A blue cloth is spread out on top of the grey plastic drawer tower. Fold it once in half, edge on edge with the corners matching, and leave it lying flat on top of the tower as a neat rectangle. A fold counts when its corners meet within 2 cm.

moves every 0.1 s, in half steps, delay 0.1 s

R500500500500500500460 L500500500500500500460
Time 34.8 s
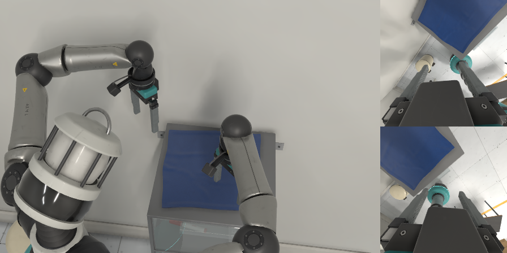C547 R527745418500600501561501421080e532695351 L469733467500600499562499421080e403684465

R494502502500496500460 L502504506500496500460
R485506508499490498460 L506510516499490498460
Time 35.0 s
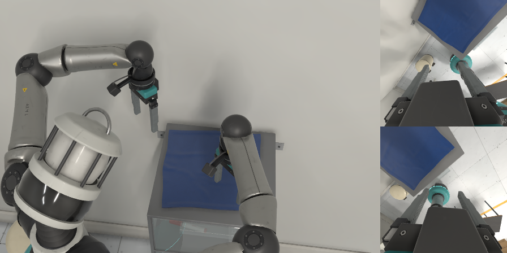C547 R527745418500600501561501421071e532695351 L469733468500600499562499421071e403684465

R469516516499484498461 L512520532499484498461
R453526525499478498500 L519534552500478497500
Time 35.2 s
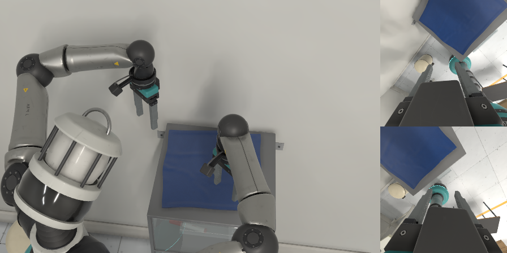C547 R525746419500600500565500424053e532695352 L470734470501600499566499424053e404685465

R438534533497476497500 L527546567500476497500
R429540538499476496500 L529556576499476498500
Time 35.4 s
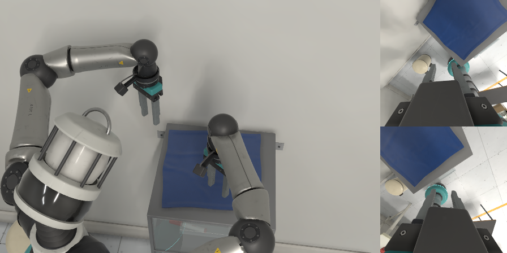C547 R517750423502600499573498432031e530697358 L474740478502600499573498432031e407687466

R425546542500476497500 L532564579499476496500
R426548541499476498500 L533568577499476496500
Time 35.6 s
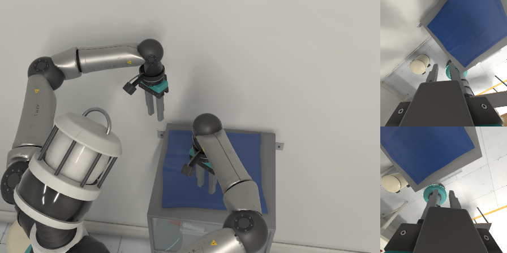C547 R511754427503600499578497437028e529698361 L476745485502600498578497438028e410689467

R427552538499476498500 L531572574500476497500
R429558538500476497500 L529576570500476497500e552532502
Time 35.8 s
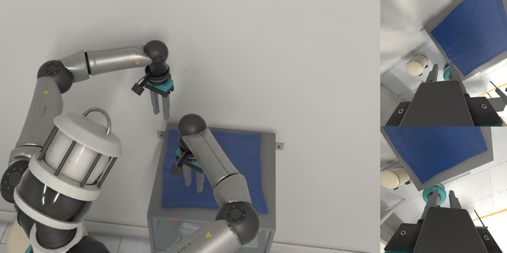C547 R503759431504600499583496444028e525700367 L479752493503600497583496445028e414692468

R434562534499476498500 L526582563502476496500e552536502
R440566531499476498500 L523586557502476496500
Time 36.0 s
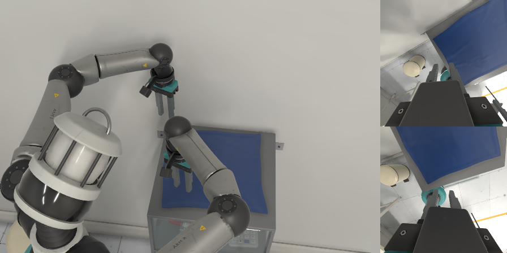C547 R494768436505600498589495454028e519705376 L483763502505600498589495455028e423698468

R450568528500476497500 L520586547499476496500
R459566523500474497500 L515582535499476496500
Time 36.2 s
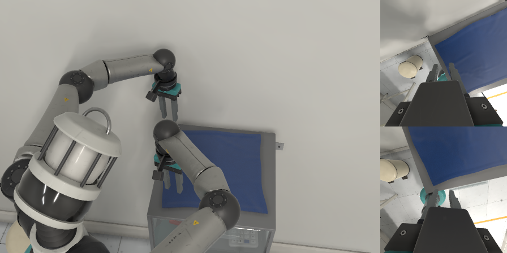C547 R488775439506600498593494463028e515709381 L485773507506600498593494463028e429704468

R471562515500474497500 L511574525502476496500
R480556510499476496500 L509564516502476496500
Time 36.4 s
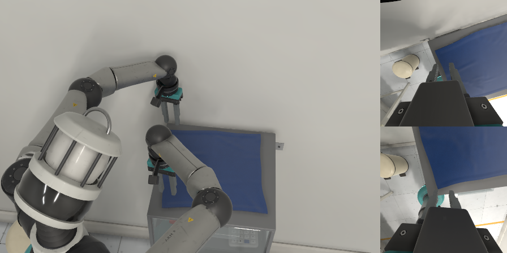C547 R485781441507600499595493470028e513711382 L486779510507600498595493470028e431707467

R487546506497476497500 L505554509499476496500
R493538504499476498500 L502544506499476496500
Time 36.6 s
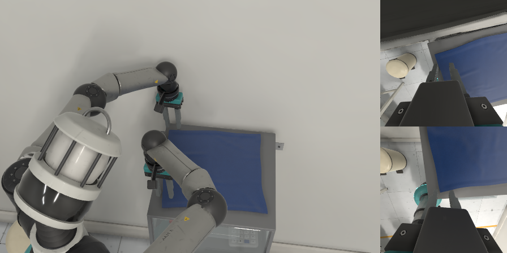C547 R483787442509600498597491479028e511714384 L487786511508600499597492478028e433711467

R498528501499478498500 L501532502500478497500
R500518500500482497500 L503518500499482498500
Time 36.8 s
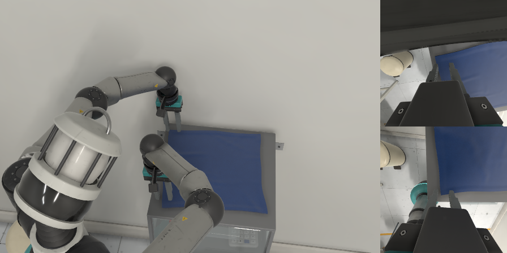C547 R483790442510600499599490488028e509716385 L487790512510600499599490487028e434714466

R500508500502488499500 L500510500499488498500
R500504500500496500500
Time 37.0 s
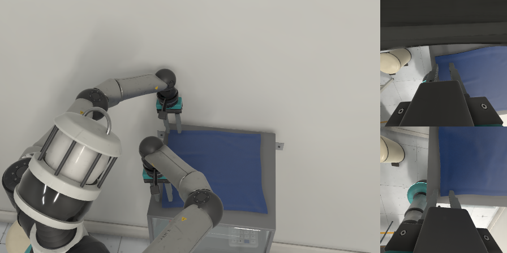C547 R483792442511599500599489494028e509717385 L487792512510599499599489494028e434716466

hold
hold
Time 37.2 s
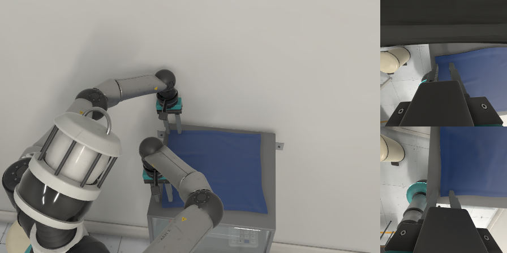C547 R483792442511599499599489494028e509718386 L487792512511599499599489495028e434715467

hold
R501506502 L494508502
R501518504 L484520506501502502500
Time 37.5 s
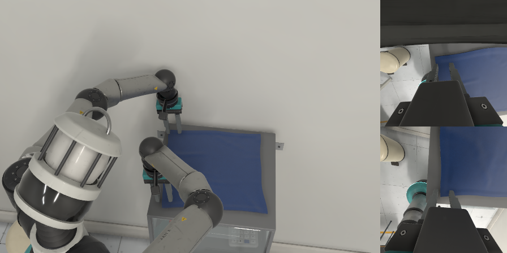C547 R483792442511599499599489494028e509718386 L487792512511599499599489494028e434715467

R500524506 L483528507
R498524504 L490528504
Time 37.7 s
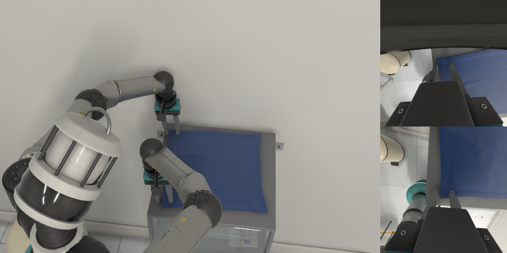C547 R483795443510599499599490494028e508719386 L484796513510600500599490494028e433717467

R501518502 L498520501
R500514500
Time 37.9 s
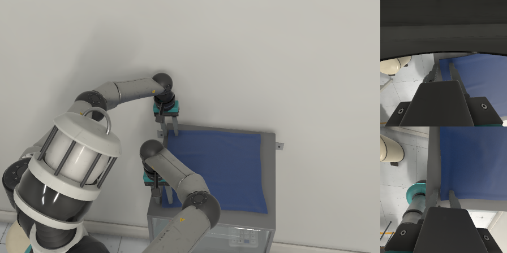C547 R483796443510599499599490494027e508720386 L484796513510599500599490494028e433718467

R500512500 L500512500
R500508500
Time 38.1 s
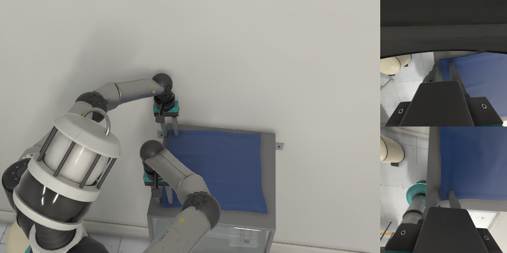C547 R483796443510599500599490494027e508720386 L484796513510599500599490494028e434718466

L500510500
R500506500500500500494 L500508500500500500493
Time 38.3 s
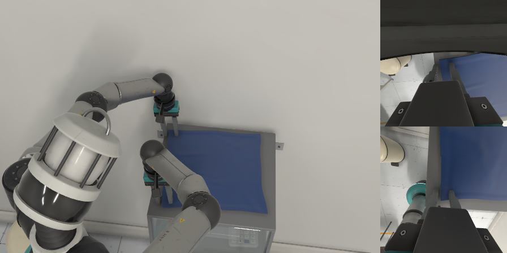C547 R483796443510599500599490494027e508720386 L484796513510600500599490494028e434718466

R503506500 L503508500
R510506499499500498491 L510508499499500498490
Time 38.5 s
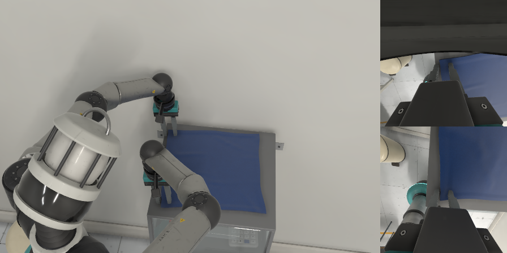C547 R482796443510600500599490494022e508720386 L483796513509600500599491494022e433718466

R516506500 L516508500
R513504499499500498493 L513506499500500500493
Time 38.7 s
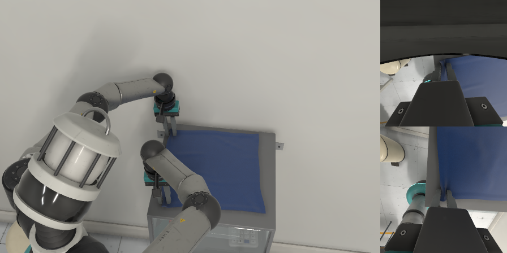C547 R483796443510600500599490494014e508720386 L485796513510600500599490494014e434718466

R513506499500500500493 L509506498500500500493
R507506499 L506508498
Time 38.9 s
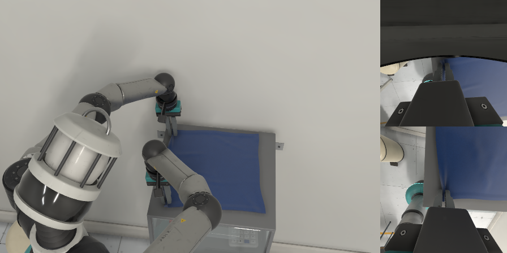C547 R485796443510599500599490494006e509720385 L486796513510599500599490494006e436719466

R507506499 L506508498
R507506499 L506508498
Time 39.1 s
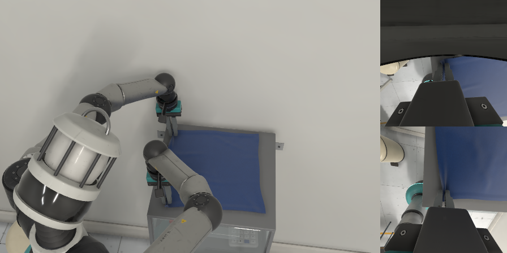C547 R485796443510600500599490494006e509720385 L487796513510599500599490494006e437719465

L504508499500500500490
hold
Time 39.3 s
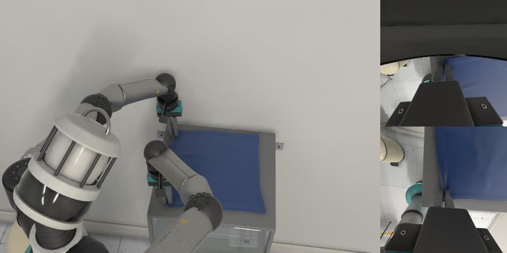C547 R485796443510600500599490494006e509720385 L487796513510599500599490494005e437719465

R504506499
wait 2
R502500499 L497502500
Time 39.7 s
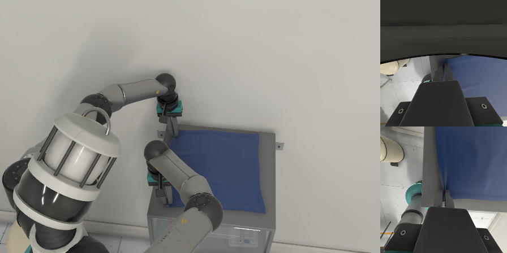C547 R485796443510600500599490494006e509720385 L487796513511599500599489494005e437719465

R497492500499500498500 L493492498
R483474502 L482476500501500502500
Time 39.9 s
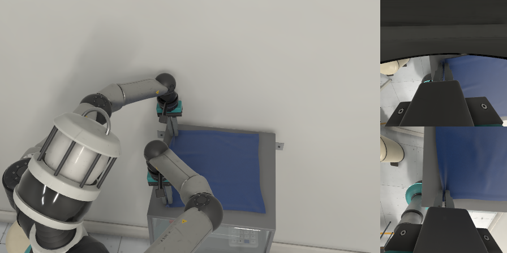C547 R485796443510600500599490494006e509720385 L487796513511599500599489494004e436719465

R467454502 L469454501504500499500
R459442504 L457440503504500499500
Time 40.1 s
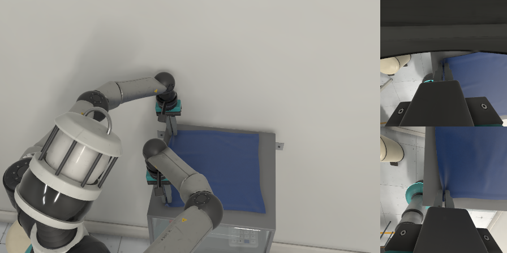C547 R484794443510599499599490495005e509718386 L485794513510599500599490494004e433716467

R451438505499500498500 L450436504504500499500
R446436505 L447436504504498499500
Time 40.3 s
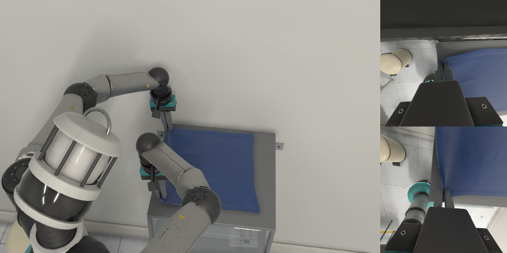C547 R478786444511599499599489495005e506713388 L479786513511599503599489494004e421709470

R445436503499500498500 L443434502503498500500
R446440502 L446438502503500500500
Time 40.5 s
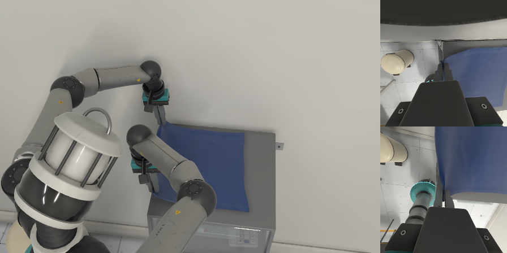C547 R472779444511599499599489495005e502709390 L473779513512599505599489494004e412705470

R450448504500502497500 L450446504503500500500
R460460503 L460458503503500500500
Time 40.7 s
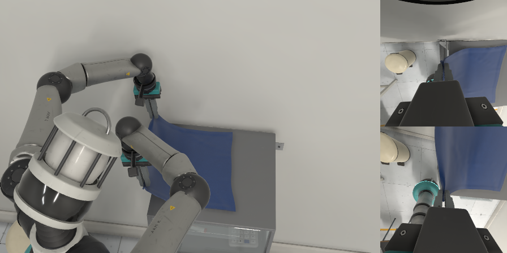C547 R468774444511599499599489495005e501708391 L469774513512599506599488494004e409704470

R473472502 L473472502503500500500
R487486501 L487486501
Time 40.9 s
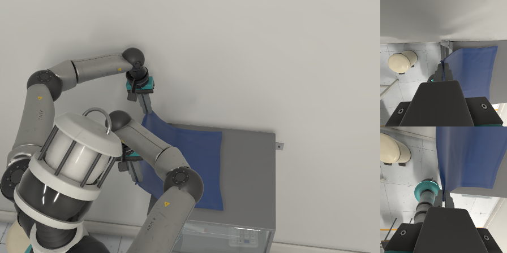C547 R463769445513599499599487494005e497705393 L464769513512599507599488494004e404702470

hold
L498500501
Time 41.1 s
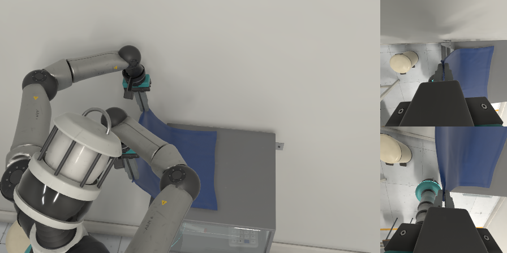C547 R461767445513599499599487494005e496704393 L463767514512599507599488494004e402702469

R500500500
L500500500
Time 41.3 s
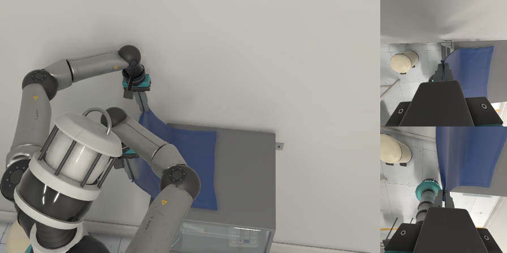C547 R461767445512599499599487494005e496704393 L463767514512599507599489494004e402702469

hold
hold
R507498499 L507498499
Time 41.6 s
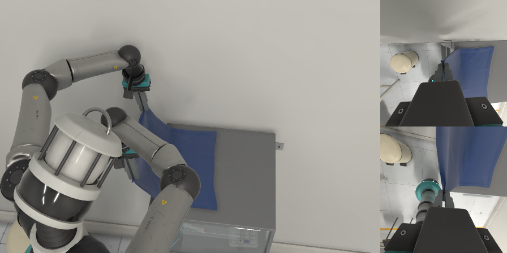C547 R461767445512599499599488494005e496704393 L463767514512599507599489494004e402702469

R518492500 L518494500503498500500
R540488497 L540488497507498499500
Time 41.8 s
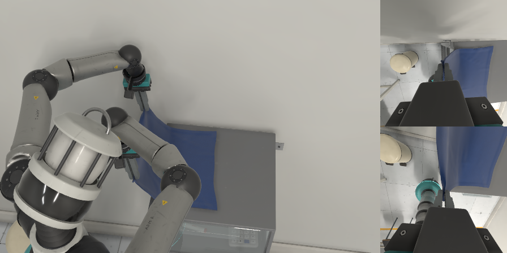C547 R462767445512599499599487494005e496704393 L464767514512599508599489494004e402702469

R564484494 L565484496510498496500
R585488494499498498500 L584488496513498497500e560480498
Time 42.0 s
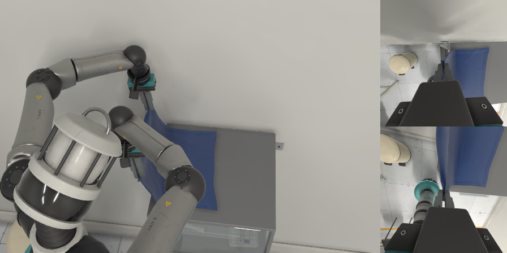C547 R467765444513599499599487494005e499703392 L469765513512599511599488495004e405701469

R597498495 L595498494513498497500e571488496
R598514494500500497500 L598512494514498495500e578500495
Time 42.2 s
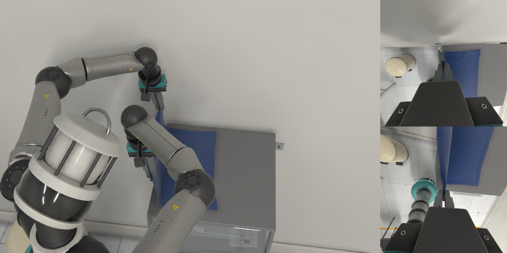C547 R480764443513599499599487495005e507703387 L481764513514598517599487495004e415698469

R595530494 L595530494514498495500
R591544495500500497500 L591542495516498497500
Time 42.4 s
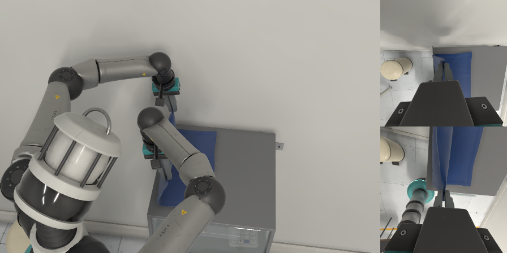C547 R488766443514599499599486495005e509703385 L489766512514597521599486495004e420699469

R585556497500500497500 L585552494516498497500
R574562496500500497500 L575560495514498495500
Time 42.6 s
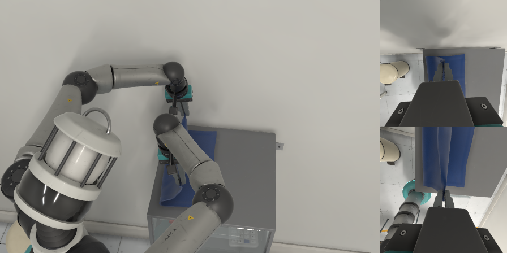C547 R498771442515599499599485494005e514706382 L499771512515595526599486495004e429701467

R565562496500500497500 L565562496512498495500
R555558497500500497500 L554560495512500495500
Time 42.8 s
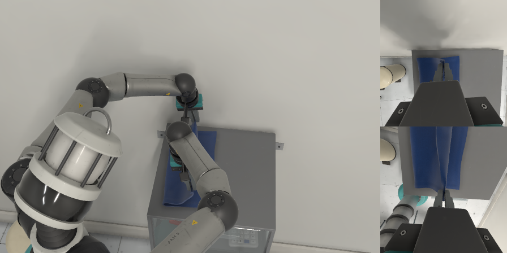C547 R506778442515599499599485494005e516709380 L507778511516594531599485495004e436704465

R546554497 L546554497511500498500
R536546498 L536544498509498498500
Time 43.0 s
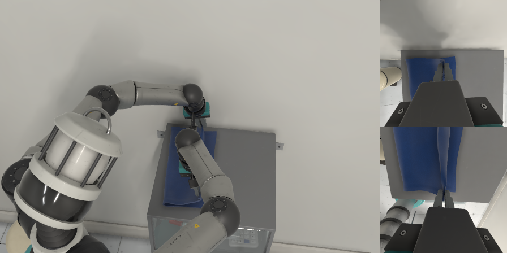C547 R513786441516599498599484494005e518715378 L514786511517592536599484495004e445711462

R526538499502500499500 L527536498506498498500
R518526500 L517526498506500498500
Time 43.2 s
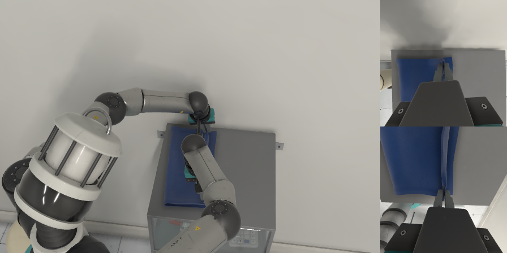C547 R516791441516599499598484494005e518717377 L517790510517591538598483495004e449714459

R511516501 L511516498
R506508500 L507508499
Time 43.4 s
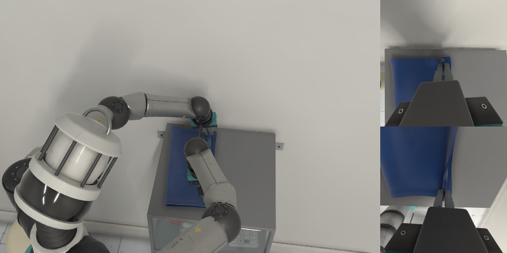C547 R517792441517599499598483494005e518718377 L518791510518590540598483495004e450715459

hold
L500500500
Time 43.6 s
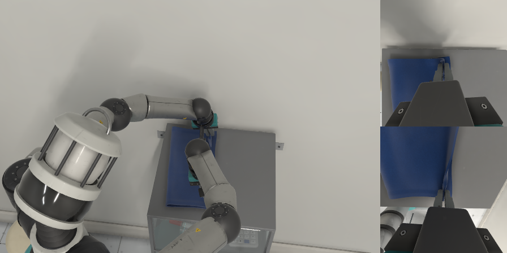C547 R517793441517599499598483494005e518718377 L518792510518590539598483495004e451716458

hold
R500500500
R500500500499500498508 L500500500500500500510
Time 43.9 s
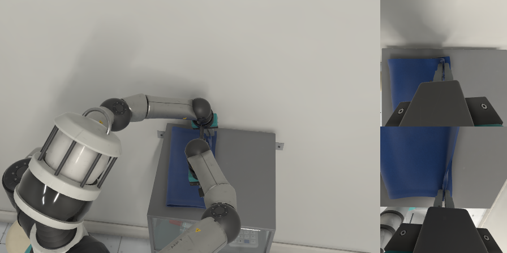C547 R517793441517599499598483494005e518718377 L518792510518590539598483495004e451716458

R503500500 L503500500500500500509
R506498500500500500511 L506498500500500500510
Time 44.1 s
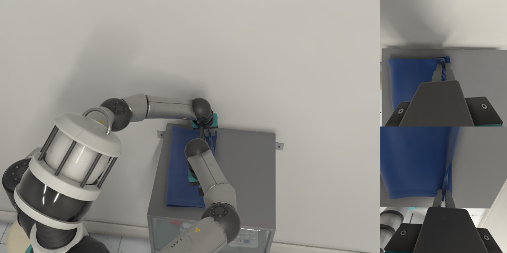C547 R517793441517598499598483494012e518718377 L518792510518590540598483495013e451716458

R508498501 L507498499
R508498501 L507498499
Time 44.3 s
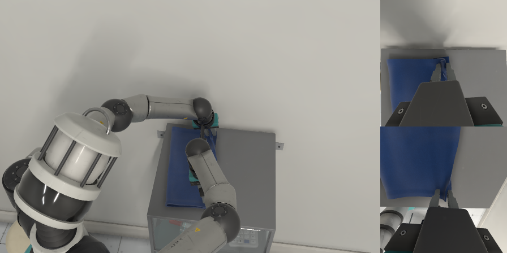C547 R519793441517599499598483494019e518718377 L519792510518590539598483495019e452717457

R504492499 L506494500
R502486499 L503486500
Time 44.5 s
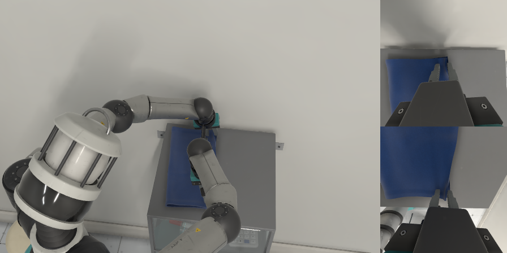C547 R519792441517599499598483494019e518718377 L520792510518590539598483495019e452717457

R497472500 L499470498
R493456501500500500540 L493456501500500500540
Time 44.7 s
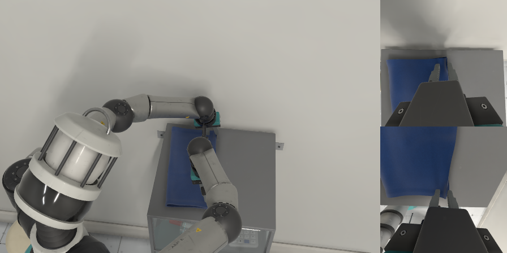C547 R519790441517599499598483494019e519717377 L520790510518590539598483495019e452716457

R487442501500500500540 L484442503500500500540
R476436500500500500540 L476434503500500500532
